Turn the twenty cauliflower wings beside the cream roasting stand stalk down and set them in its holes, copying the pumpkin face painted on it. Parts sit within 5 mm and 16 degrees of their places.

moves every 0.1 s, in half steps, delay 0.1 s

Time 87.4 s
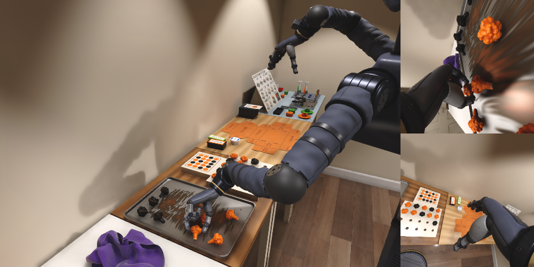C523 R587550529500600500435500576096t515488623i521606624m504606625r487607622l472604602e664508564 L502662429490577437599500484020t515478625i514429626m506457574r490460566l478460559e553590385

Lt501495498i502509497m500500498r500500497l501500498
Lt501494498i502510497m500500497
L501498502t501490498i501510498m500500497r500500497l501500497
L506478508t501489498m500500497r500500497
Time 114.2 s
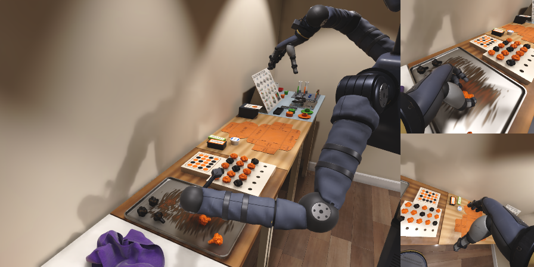C523 R587550529500600500435500576096t515488623i521606624m504606625r487607622l472604602e664508564 L508653440547581535559500420030t515484624i515422625m506456574r490460566l478461559e575610385

L492512489
L498506497
hold
L500502500
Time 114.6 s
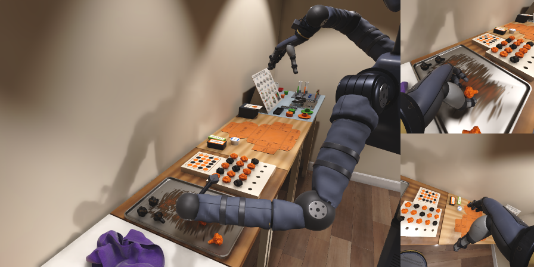C523 R587550529500600500435500576096t515488623i521606624m504606625r487607622l472604602e664508564 L507655438547581535559500420030t515484624i515422625m506456574r490460566l478461559e574610386

hold
hold
L500516500500498500500
L501530502
L501534502500498500500
